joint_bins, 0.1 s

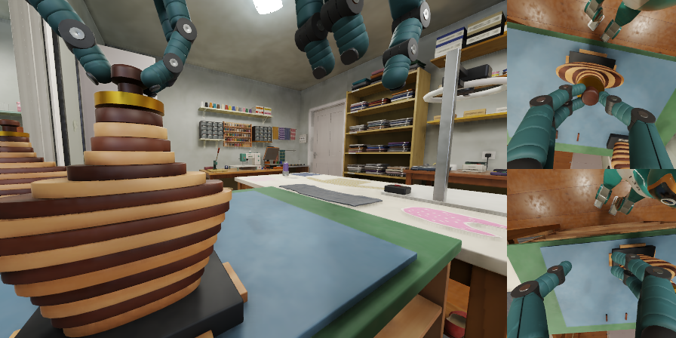R joints 130 63 -68 121 123 -95 -26, 332 -90 1105, 0 1 -100, -45 89 1, 58, tips 0 -38 145, 12 37 146, -12 37 147. L joints 120 62 -57 120 -60 103 -142, 344 106 1103, 0 0 -100, -60 80 0, 17, tips 0 17 145, 12 -16 146, -12 -17 146. Torso joints 432. Base. Head 0 5. Camera 195 0 1032, 100 0 -9, 0 -100 0

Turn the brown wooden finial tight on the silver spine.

128 128 128 128 128 128 128 117 128 128 128 128 128 128 128 128 128 128 128 128 128 128 128 127 4 128 128 128 128 128 128 128 128 128 128 128 128 128 128 128
